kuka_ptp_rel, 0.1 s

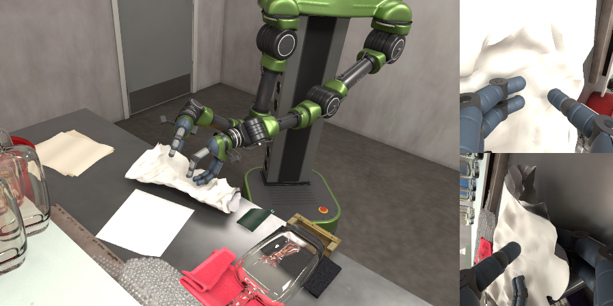R joints 64 2 120 78 -55 105, 458 -613 802, 81 -34 -48, -55 -14 -83, 34, tips 0 -26 146, 12 25 147, -12 27 147. L joints -57 58 34 44 -4 134, 560 -541 797, 39 -65 -65, 31 -57 76, 24, tips 0 21 145, 12 -20 147, -12 -19 146. Torso joints 335. Camera 1350 -570 1403, -83 13 -55, 11 99 7

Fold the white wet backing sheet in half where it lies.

R: PTP_REL {A1 -0.08, A2 0.27, A3 -0.30, A4 -0.04, A5 0.08, A6 -0.01}
R: GRIP(36.0)
L: GRIP(24.2)
